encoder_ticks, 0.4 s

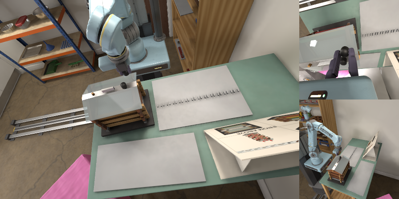R joints -32 11 -34 109 -19 83 -31, 440 18 257, -13 -1 -99, -5 100 0, 21. Torso joints 497. Base. Camera 821 139 650, -51 -11 -86, 11 98 -19
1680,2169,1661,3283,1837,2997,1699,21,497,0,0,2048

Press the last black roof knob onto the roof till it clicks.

1860,2276,1634,3112,1776,3178,1426,0,497,0,0,2048
